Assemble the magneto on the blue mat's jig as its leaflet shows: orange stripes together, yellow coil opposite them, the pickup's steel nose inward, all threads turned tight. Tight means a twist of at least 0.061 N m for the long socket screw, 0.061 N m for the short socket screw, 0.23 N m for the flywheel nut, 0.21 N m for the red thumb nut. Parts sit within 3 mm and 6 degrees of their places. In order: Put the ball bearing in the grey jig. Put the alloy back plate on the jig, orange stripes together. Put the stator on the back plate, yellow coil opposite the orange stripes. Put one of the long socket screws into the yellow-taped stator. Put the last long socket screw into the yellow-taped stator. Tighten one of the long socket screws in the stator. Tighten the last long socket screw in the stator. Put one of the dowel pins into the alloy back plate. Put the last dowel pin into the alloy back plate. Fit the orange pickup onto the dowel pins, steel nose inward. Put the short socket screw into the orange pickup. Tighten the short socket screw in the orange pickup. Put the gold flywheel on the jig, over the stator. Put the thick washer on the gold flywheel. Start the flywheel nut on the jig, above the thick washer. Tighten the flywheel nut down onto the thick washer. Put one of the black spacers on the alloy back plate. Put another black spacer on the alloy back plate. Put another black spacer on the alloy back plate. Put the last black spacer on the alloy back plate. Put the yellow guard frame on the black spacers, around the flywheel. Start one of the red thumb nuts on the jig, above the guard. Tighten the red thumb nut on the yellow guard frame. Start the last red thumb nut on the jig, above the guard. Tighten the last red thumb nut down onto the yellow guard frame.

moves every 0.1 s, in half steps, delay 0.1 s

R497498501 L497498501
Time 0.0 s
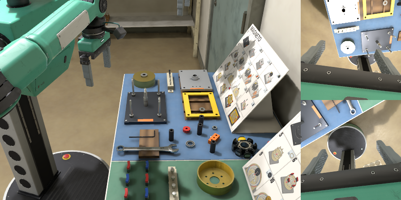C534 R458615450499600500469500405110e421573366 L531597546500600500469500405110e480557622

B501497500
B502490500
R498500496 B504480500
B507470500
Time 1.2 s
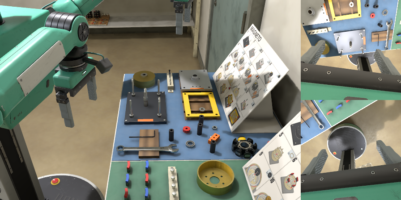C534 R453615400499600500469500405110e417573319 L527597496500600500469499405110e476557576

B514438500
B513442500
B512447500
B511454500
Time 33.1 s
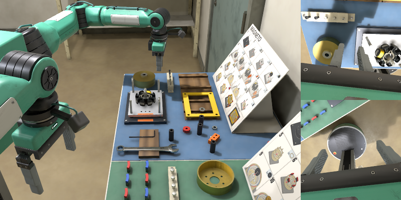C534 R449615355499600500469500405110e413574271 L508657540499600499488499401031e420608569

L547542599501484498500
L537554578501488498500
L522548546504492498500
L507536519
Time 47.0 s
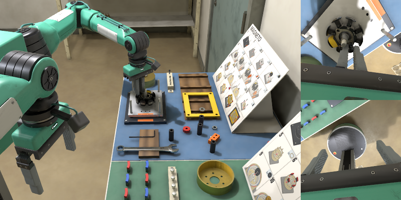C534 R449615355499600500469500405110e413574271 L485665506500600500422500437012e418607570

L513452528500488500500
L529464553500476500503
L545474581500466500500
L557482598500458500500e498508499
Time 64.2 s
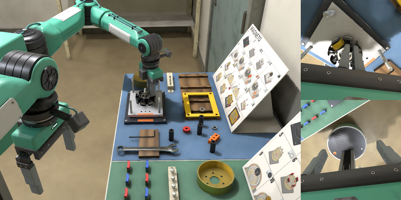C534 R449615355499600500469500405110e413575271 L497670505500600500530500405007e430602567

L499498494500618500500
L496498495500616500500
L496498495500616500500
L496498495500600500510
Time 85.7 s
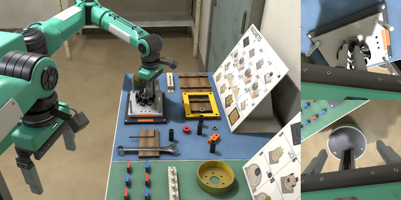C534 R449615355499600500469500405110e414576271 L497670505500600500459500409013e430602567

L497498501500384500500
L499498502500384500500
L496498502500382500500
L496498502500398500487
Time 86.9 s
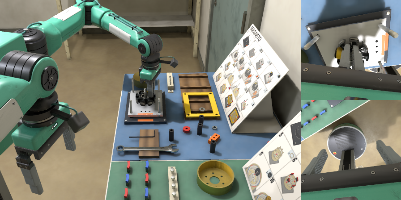C534 R449615355499600500469500405110e414576271 L497670505500600500455500411006e430602567

L498498499501520498506
L500498500500430500500
L500498500500390500500
L499498502500382500500
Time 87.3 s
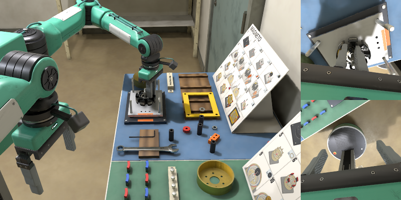C534 R449615355499600500469500405110e414576271 L498670505500600500459500409016e430602567

L498498503500382500500
L498498503500384500500
L495498504500384500500
L496498502501398498488
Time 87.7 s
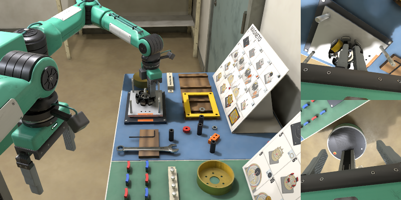C534 R449615355499600500469500405110e414576271 L497670505499600500546501411012e430602567

L498498499501482498500
L499498497500572500500
L499498494500610500500
L499498494500616500500
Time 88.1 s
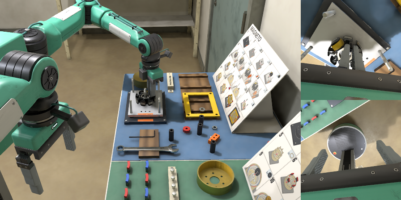C534 R449615355499600500469500405110e414576271 L498670505500600501530501404006e430601567

L497498493500616500500e504506498
Re498498499 L496498495500616500500
L496498495500618500500
L495498497500602500510e503504499
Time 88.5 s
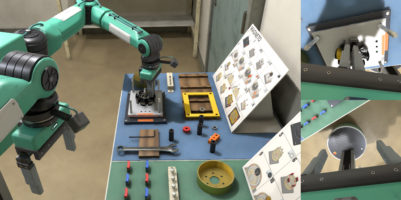C534 R449615355499600500469500405110e413575271 L497670504500600500444500417006e430601567

L497498498500518500506
L499498502500428500500
L501498503500390500500
L499498502500384500500
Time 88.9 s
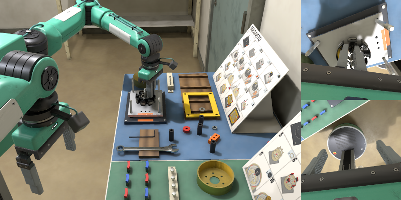C534 R449615355499600500469500405110e413576271 L497670505500600500470500405012e430602567

L498498503500382500500
L498498503500382500500
L498498503501384498500
L496498502500400500488
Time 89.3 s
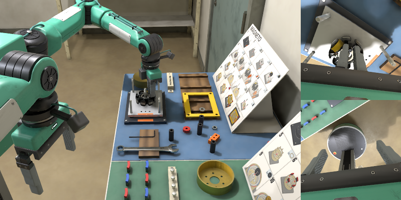C534 R449615355499600500469500405110e413576271 L498670505500600500546501411012e430602567

L497498501500482500500
L499498497500570500500
L501498496500610500500
L499498494500616500500
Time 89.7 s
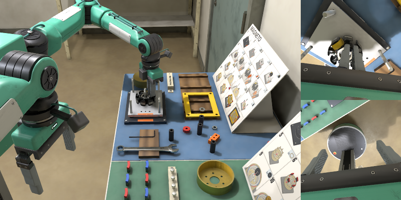C534 R449615355499600500469500405110e413576271 L497670505499600500530501405007e430601567

L499498494501618498500
L499498494501618498500
Re501502498 L496498495500616500500e503508499
L496498495500600500510
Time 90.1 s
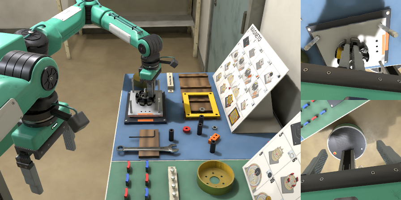C534 R449615355499600500469500405110e413576271 L497670505500600501454500411007e430601567

L498498499500520500506
L499498502500430500500
L499498502500390500500
L499498502500384500500
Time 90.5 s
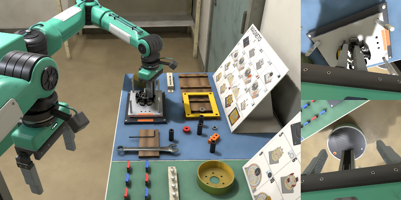C534 R449615355499600500469500405110e413576271 L497670505500600500470500405013e430602567

L498498503500384500500
L498498503500382500500
L496498502500382500500
L496498502501400498487
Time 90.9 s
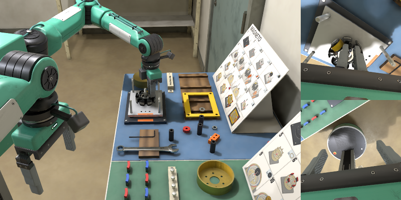C534 R449615355499600500469500405110e413576271 L497670506499600500556501417013e430601567

L497498501501482498500
L498498499500568500500
L501498496500600500500
L499498494500598500500
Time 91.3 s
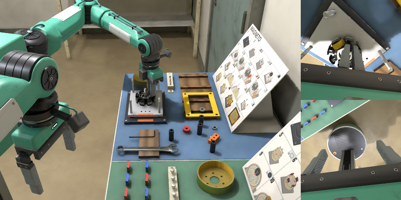C534 R449615355499600500469500405110e413576271 L497670505500600500533501406006e430601567

L498498496500578500500
L498498496500554500500
L497498498500530500500
hold
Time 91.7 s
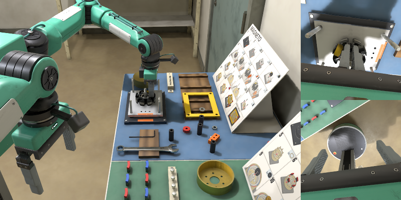C534 R449615355499600500469500405110e413576271 L497670505500600500491500400006e430601567

L498498499
hold
L498498499500506500500
L499498497501530498500
L498498496501554498500
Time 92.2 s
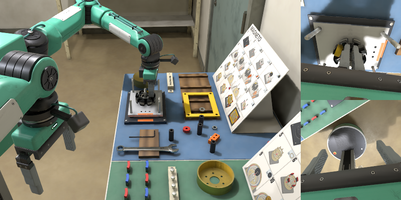C534 R449615355499600500469500405110e413576271 L497670505500600500488500401006e430601567

L498498496500566500500
L498498499500480500500
L500498500
hold
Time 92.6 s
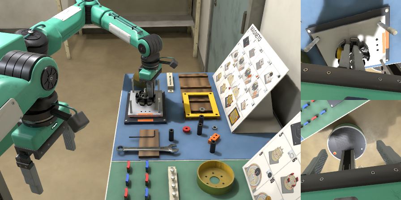C534 R449615355499600500469500405110e413576271 L497670505500600500470500405007e430601567

hold
hold
L497498498500502500510
L497500498500498500506
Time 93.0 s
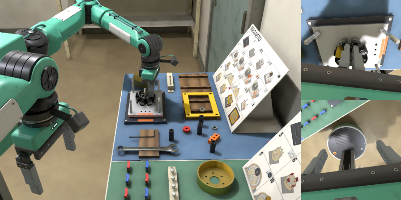C534 R449615355499600500469500405110e413576271 L497670505500600500478500402006e430601567

L497500498499476497500
L498500499499458497511
L500498500500468500500
L498496499
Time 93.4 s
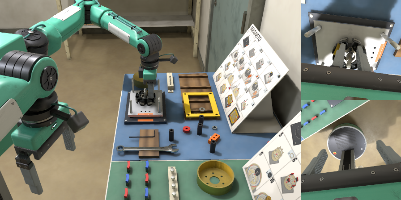C534 R449615355499600500469500405110e413576271 L497670505500600500498500400026e430601567

L490496501
L480496501
L467496499
L458498498
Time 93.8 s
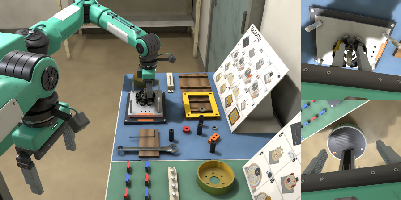C534 R449615355499600500469500405110e413576271 L494669505500600500499500400026e427600568

L457498500
L460498499500500500486
L471498500
L483498501
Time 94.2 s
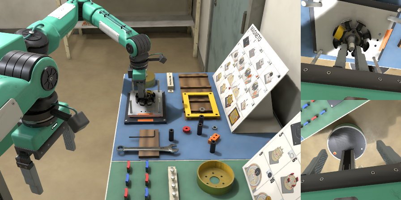C534 R449615355499600500469500405110e413576271 L486670505500600500499500400012e421597569

L491498499
hold
hold
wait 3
L499498497500450500500e504508501
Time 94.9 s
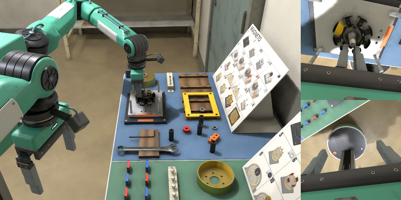C534 R449615355499600500469500405110e413576271 L485670505500600500499500400012e420597569

L499498494500400500500
L499498494500384500500
L499498497500400500488
L498498499500484500500
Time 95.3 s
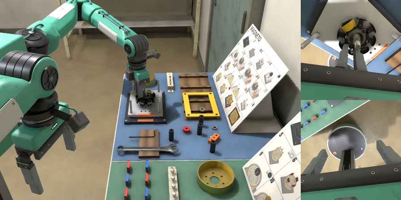C534 R449615355499600500469500405110e413576271 L485670504500600500556500417012e421598569

L497498501500572500500
L496498502500610500500e499506502
L496498502500616500500
L498498503500616500500
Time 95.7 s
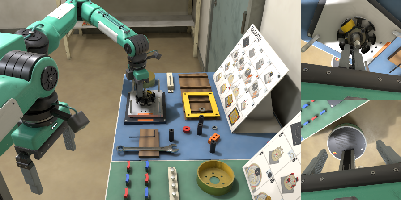C534 R449615355499600500469500405110e413576271 L485670505500600500529500404007e421598569

L498498503500616500500
L501498503500618500500
L500498500500602500510
L498498499500518500506
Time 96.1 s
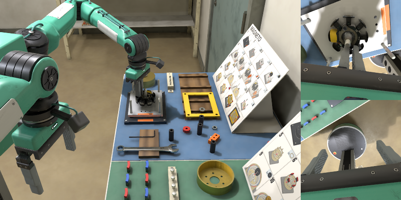C534 R449615355499600500469500405110e413576271 L485670506500600500436500423007e420597569

L496498495500428500500e506506499
L496498495501390498500
L496498495501384498500
L497498493498384499500
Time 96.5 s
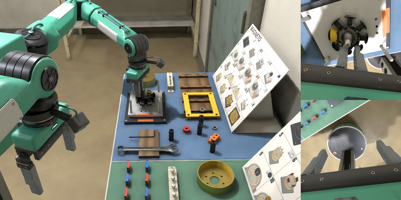C534 R449615355499600500469500405110e413576271 L485670505500600500469500405013e420598569

L497498493498382499500
L499498494500382500500e511510498
L501498496500400500487
L498498499500482500500
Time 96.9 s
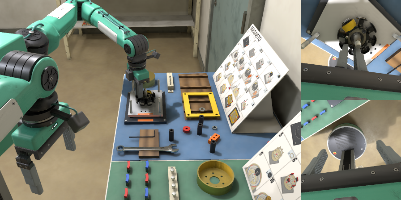C534 R449615355499600500469500405110e413576271 L485670504500600501555501417013e421598569

L494498501500570500500
L496498502500610500500
L496498502500618500500
L498498503500618500500
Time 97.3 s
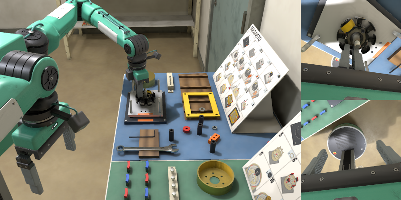C534 R449615355499600500469500405110e413576271 L485670505500600501529500404007e421598569

L498498503500616500500e496506502
L499498502500616500500
L499498502500602500510
L498498499500518500506
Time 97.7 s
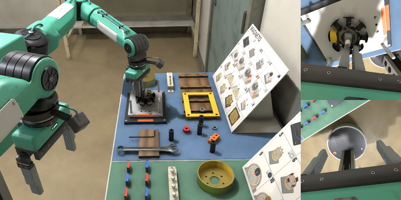C534 R449615355499600500469500405110e413576271 L485670506500600500436500423010e420598569

L498498496500428500500
L496498495500390500500
L496498495500384500500
L497498493500384500500
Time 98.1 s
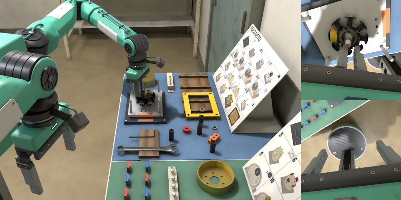C534 R449615355499600500469500405110e413576271 L485670505500600500470500405013e420597569

L500498493500384500500e510512499
L499498494500382500500
L501498496500398500487
L497498498500482500500
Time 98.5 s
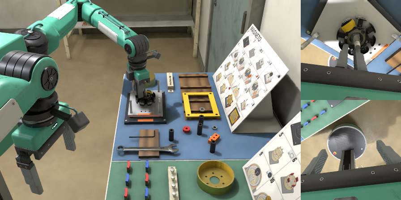C534 R449615355499600500469500405110e413576271 L485670504500600500555500417013e421598569

L494498501500572500500
L496498502500610500500
L496498502500616500500
L498498503500618500500
